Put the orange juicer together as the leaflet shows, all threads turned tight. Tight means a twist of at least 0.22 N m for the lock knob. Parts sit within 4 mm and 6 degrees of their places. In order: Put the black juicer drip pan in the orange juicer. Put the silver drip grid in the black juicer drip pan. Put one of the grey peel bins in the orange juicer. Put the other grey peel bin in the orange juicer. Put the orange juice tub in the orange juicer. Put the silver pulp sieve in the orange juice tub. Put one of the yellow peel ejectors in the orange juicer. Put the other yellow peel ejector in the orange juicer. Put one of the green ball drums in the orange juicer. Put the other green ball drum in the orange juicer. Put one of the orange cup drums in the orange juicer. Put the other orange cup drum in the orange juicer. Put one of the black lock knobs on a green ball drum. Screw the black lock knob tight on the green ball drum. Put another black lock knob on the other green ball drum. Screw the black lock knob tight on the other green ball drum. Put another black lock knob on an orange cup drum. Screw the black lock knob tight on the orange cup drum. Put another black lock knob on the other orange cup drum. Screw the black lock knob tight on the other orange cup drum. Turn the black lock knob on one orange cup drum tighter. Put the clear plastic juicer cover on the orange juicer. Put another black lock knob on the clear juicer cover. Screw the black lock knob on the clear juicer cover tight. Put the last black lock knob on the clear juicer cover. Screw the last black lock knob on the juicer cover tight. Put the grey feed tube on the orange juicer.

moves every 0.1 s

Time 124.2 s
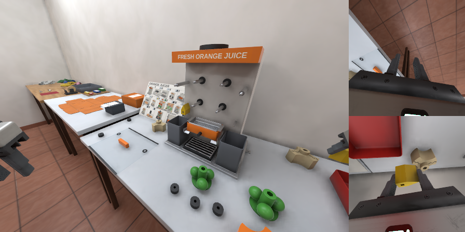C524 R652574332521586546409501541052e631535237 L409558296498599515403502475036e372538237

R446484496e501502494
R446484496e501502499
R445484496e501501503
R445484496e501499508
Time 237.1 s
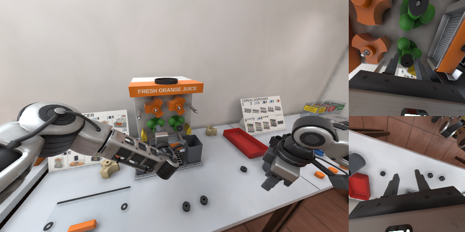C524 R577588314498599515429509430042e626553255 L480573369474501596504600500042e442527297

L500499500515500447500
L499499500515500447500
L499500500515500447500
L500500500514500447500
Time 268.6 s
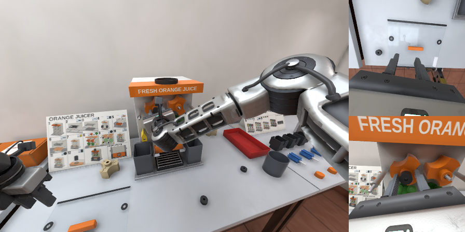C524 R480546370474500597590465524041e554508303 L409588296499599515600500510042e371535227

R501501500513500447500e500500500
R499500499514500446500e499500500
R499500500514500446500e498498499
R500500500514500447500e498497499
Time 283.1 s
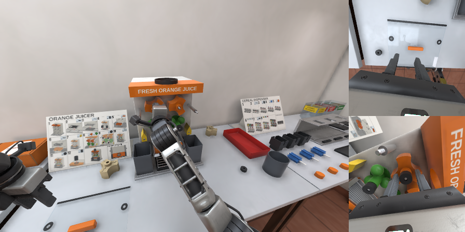C524 R480547370474501597511401504043e535591279 L409588296499599515600500510042e371534227

R507501474499500498500e508511490
R512508472498500488500e517510494
R515515476497499477500e524506501
R516520482496498470500e527501507
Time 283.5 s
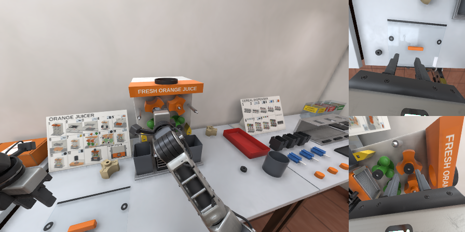C524 R485550359474507596494400506043e541595277 L409588296499599515600500510042e371534227

R515521488495496467500e527496512
R514522491495494466500e527493514
R514522491495493466500e526491514
R514521491495492467500e525490513
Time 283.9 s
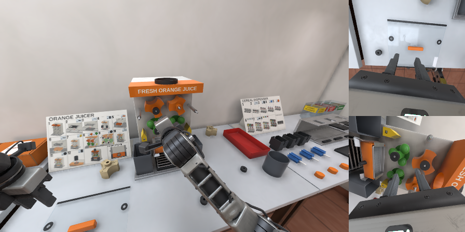C524 R491559354475526593447416510043e553593282 L409588296499599515600500510042e371534227

R514521491495490468500e525488513
R514521491495489468500
R514521491495487468500
R514521490494486469500
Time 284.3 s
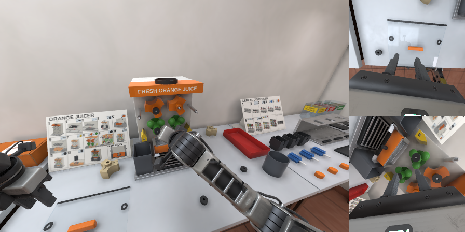C524 R497568350477544587413451502043e564588287 L409588296499599515600500510042e371534227

R515521490494485470500
R514520490494483471500
R514520490494482472500e523484507
R514521489493481473500
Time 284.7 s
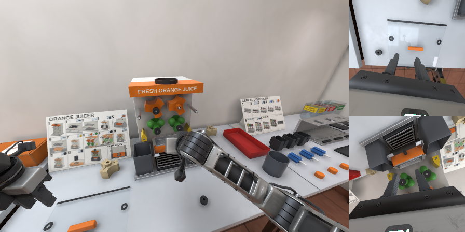C524 R503577346480561577402492481043e573582290 L409588296499599515600500510042e371534227

R515520490493480474500
R515520490493478475500
R515520489492477476500
R514520489492476477500
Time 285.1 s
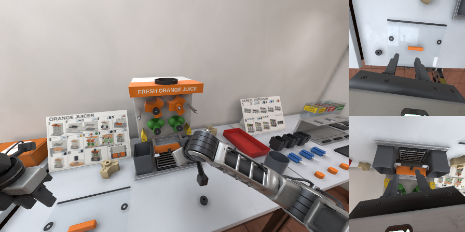C524 R509585341483575563417523450043e581576292 L409588296499599515600500510042e371534227

R514520489492475478500
R515519489492475479500
R515519489492474480500
R514519489491472482500
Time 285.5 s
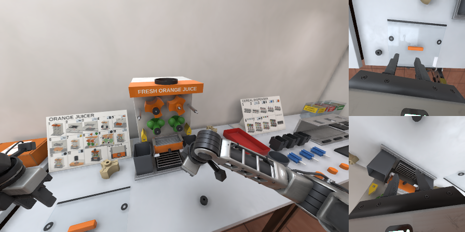C524 R515593337487586550446536424043e588571292 L409588296499599515600500510042e371534227

R514519488491472483500
R515519488491471484500
R515519488490470486500
R514518489490470487500
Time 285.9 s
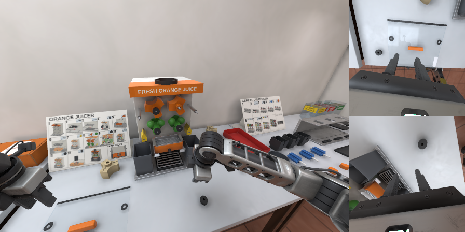C524 R522602331491595531499531405043e592567291 L409588296499599515600500510042e371534227

R514518489490470488500
R515519488489469490500
R515519488488469492500
R514521489489470493500
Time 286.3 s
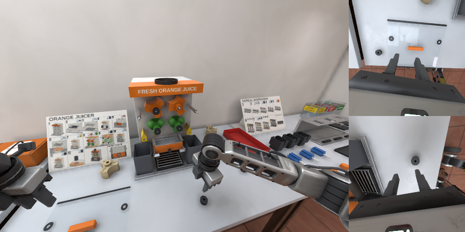C524 R528610326496599512545512412043e595565290 L409588296499599515600500510042e371534227

R513525490490472494500
R509526493492481497500
R505524496496490499500
R502516498
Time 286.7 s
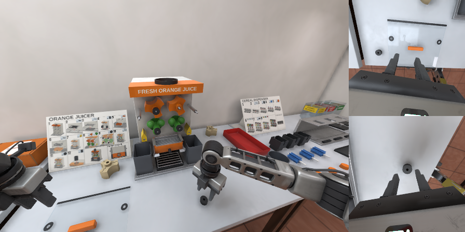C524 R532621323500600500569500428043e596567289 L409588296499599515600500510042e371534227

R500506499500499500500
R500501500
hold
hold
hold
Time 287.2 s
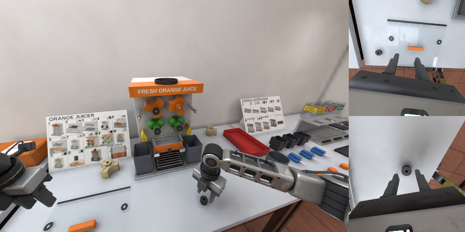C524 R532623323500600500570500429043e596567289 L409588296499599515600500510042e371534227

R499510500
R498519500500499499500
R498522499
R499519500
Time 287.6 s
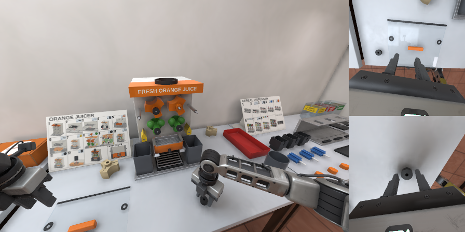C524 R532630323501600500571500429043e594570288 L409588296499599515600500510042e371534227

R500511500
R500504500
hold
hold
R500500500500500500460
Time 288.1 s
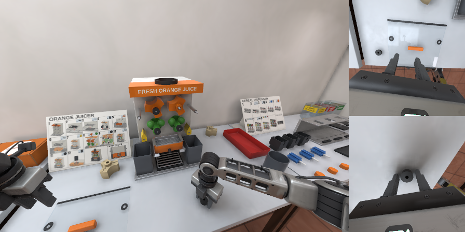C524 R532632323501600500571500429043e594571288 L409588296499599515600500510042e371534227

R500500500500500500460
R500500500500500500462
hold
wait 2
R500483500
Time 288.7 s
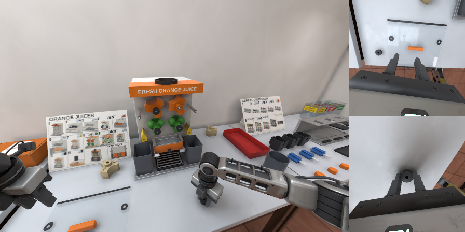C524 R532632323501600500571500429029e594571288 L409588296499599515600500510042e371534227

R499466502502497501500
R497459507507490502500
R494460511512482502500
R492465514515477501500
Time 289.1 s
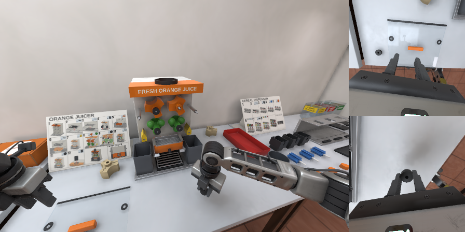C524 R530616325498599510580508441029e597565289 L409588296499599515600500510042e371534227

R491469516518474500500
R491472516519473499500
R492472516520474497500
R491472516520475495500
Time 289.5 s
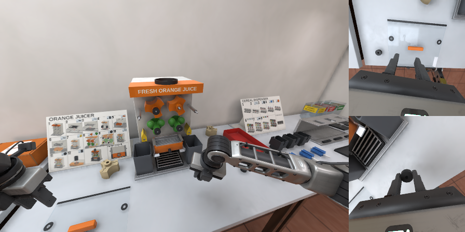C524 R527603332491593535596518479029e600559290 L409588296499599515600500510042e371534227

R491471516521476494500
R491471516521477492500
R492471515522477490500
R492471515522478489500
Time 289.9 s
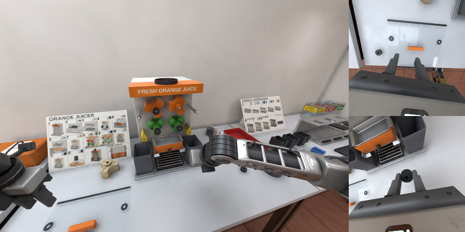C524 R523591339484580559598506519029e601554290 L409588296499599515600500510042e371534227

R492470515522480488500
R491469515523481487500
R491470515524482485500
R492470514524484484500
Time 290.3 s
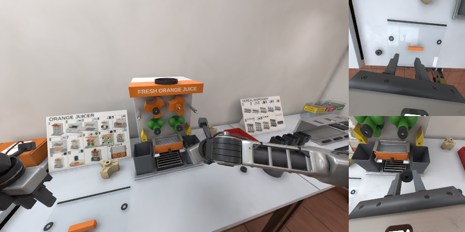C524 R519578346478560577587476543029e602550291 L409588296499599515600500510042e371534227

R492469514524486483500
R491469514524488482500
R491469513524489481500
R492469513524491481500
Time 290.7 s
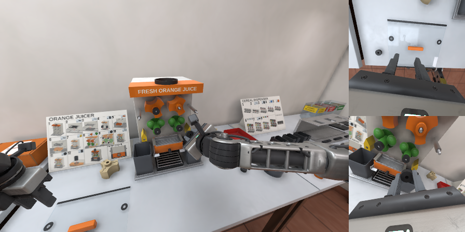C524 R515564351475535590567439542029e601546293 L409588296499599515600500510042e371534227

R493470513524492481500
R493472513523494482500
R493473515521496483500
R491477520518498485500
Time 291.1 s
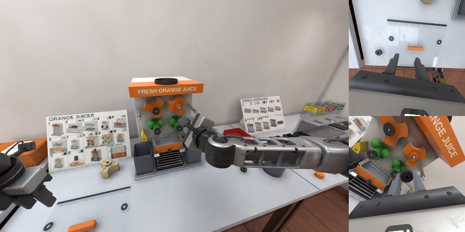C524 R512552357473510596543412521029e599543295 L409588296499599515600500510042e371534227

R490483526514499488500e488492509
R492490526508500493500e489493508
R494496522503500498500e491496506
R496499513
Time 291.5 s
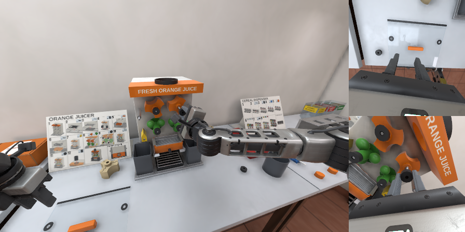C524 R509547367473500596532406509029e594540298 L409588296499599515600500510042e371534227

R498500505
R500500501
hold
hold
R499500507500501501500
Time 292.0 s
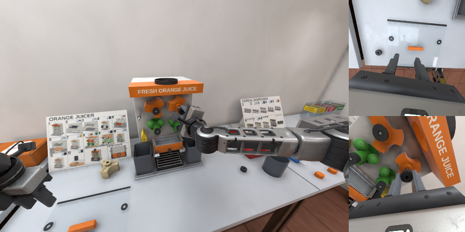C524 R508547369473500596532406509029e593540299 L409588296499599515600500510042e371534227

R498500513499501501500
R497500513
R497500509
R498500508
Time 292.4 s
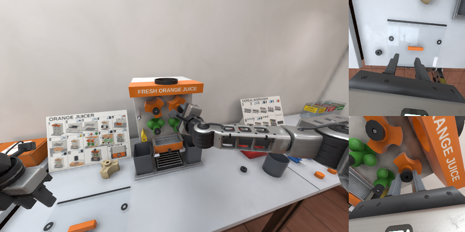C524 R507547374474501596533406510029e590540300 L409588296499599515600500510042e371534227

R498500508
R498500505
R499500504499500504500
R499500504494500522500
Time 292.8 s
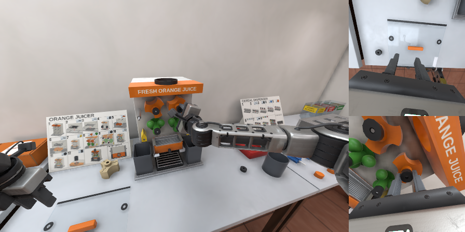C524 R507547376473500596535407510029e589540301 L409588296499599515600500510042e371535227

R498500504489500542500
R498500504486501552500
R498500504485500554500
R498499504486500554500
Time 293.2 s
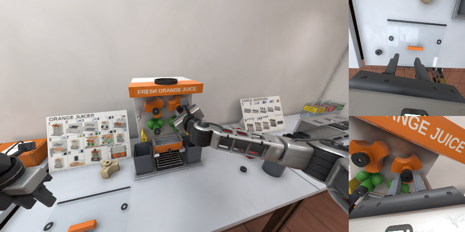C524 R507547376474501596580445522029e589552299 L409588297499599515600500510042e371535227

R498499504486500554500
R497499504486500554500
R497499504486500555500
R497499504485500555500
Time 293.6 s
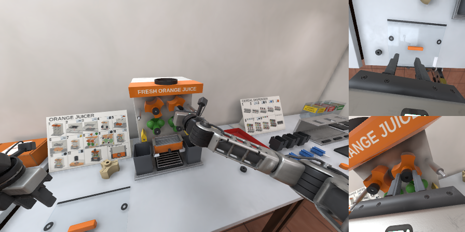C524 R507547376474500596591533525029e585566296 L409588297499599515600500510042e371535227

R497499504485500554500
R497498504486500554500
R497498504486500554500
R497498504486500554500
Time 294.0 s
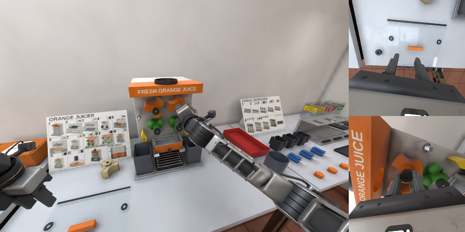C524 R507547376474500597539592510029e577579291 L409588296499599515600500510042e371534227

R497498504486500555500
R497498504485500555500
R497498504486500554500
R497497504486500554500
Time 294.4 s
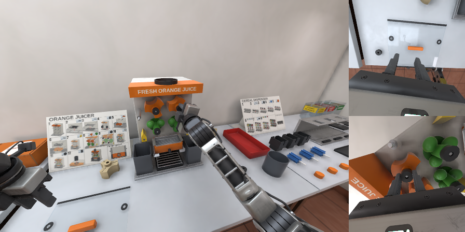C524 R507547376474501597461592489029e562591284 L409588296499599515600500510042e371535227

R497497504486499555500
R497497504486499555500
R497497504486500554500
R497497504487500554500e458501486
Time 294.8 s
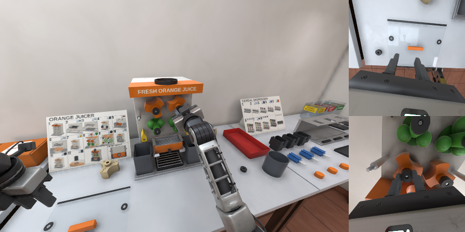C524 R507547376474501597409533475029e543596276 L409588296499599515600500510042e371534227

R497497504487500555500e476499494
R497497504486500555500e491498500
R497498504486500554500e498498502
R496498503486500554500e499498502
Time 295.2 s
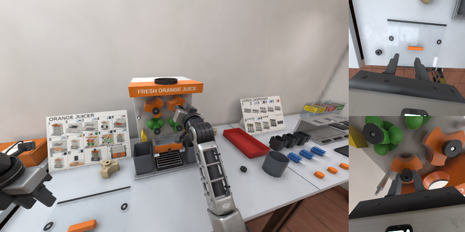C524 R507547376474501597410462477029e537596274 L409587296499599515600500510042e371534227

R496498503486499554500e499498502
R496498503486499555500e498498502
R496497503486500555500e498498502
R496497503486500554500e499498503
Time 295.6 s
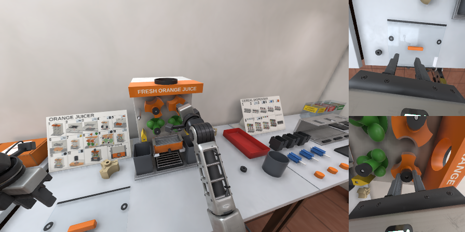C524 R507547376474501597475403494029e537596274 L409588296499599515600500510042e371534227

R496497503486500554500e499498503
R496497503486500555500e498498502
R496497503486500555500e498497502
R496496503486500554500e493497501
